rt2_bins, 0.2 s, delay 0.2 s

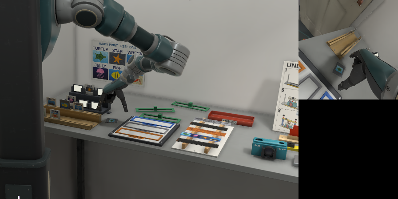R 492 -213 54, 9 -1 -100, 9 100 0, 71, tips 15 -12 123, 15 105 124, 7 44 74, -10 40 66, -21 39 60. Base. Camera -1188 -323 651, 95 -2 -31, -1 -100 4

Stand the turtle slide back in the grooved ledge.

0 128 128 125 128 128 130 126 128 134 126 128 121 128 128 128 128 128 128 128 128 128 128 128 128 128
